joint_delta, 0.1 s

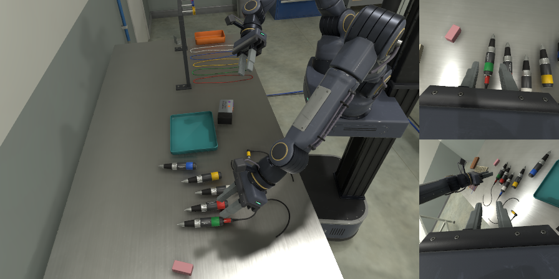R joints -32 40 6 94 67 29 120, 439 231 1119, 10 90 -43, 67 -38 -64, 26. L joints 47 30 -7 88 61 22 83, 487 615 939, 67 17 -72, 22 -97 -2, 38. Torso joints 537. Camera 451 1033 1592, 10 -71 -70, -99 -10 -5

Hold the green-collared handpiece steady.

R387537423426435497722500 L397586380365368583693500
